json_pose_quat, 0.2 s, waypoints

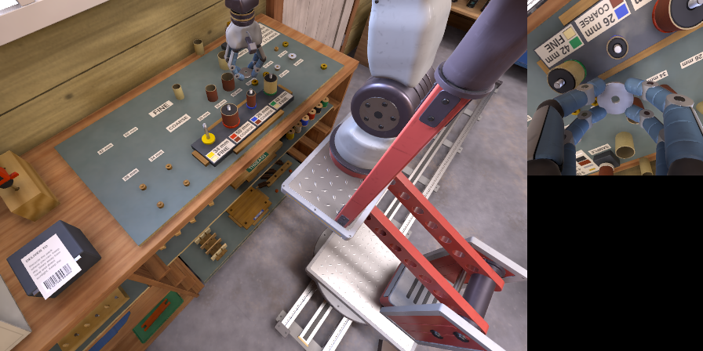R 692 10 949, 1 0 -100, 48 88 0, 21, tips 19 -18 146, 18 19 145, -18 20 146, -18 -19 146. Base. Camera 228 465 1444, 32 -38 -87, -75 -66 1
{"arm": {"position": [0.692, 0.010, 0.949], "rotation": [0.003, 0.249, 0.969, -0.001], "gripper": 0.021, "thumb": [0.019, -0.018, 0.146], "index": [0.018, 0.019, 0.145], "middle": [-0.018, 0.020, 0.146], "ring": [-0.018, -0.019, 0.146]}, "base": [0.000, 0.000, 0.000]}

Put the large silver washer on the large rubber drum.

{"arm": {"position": [0.673, 0.060, 0.956], "rotation": [-0.001, 0.154, 0.988, 0.003], "gripper": 0.006, "thumb": [0.018, -0.007, 0.141], "index": [0.019, 0.002, 0.139], "middle": [-0.017, 0.002, 0.139], "ring": [-0.017, -0.002, 0.139]}}
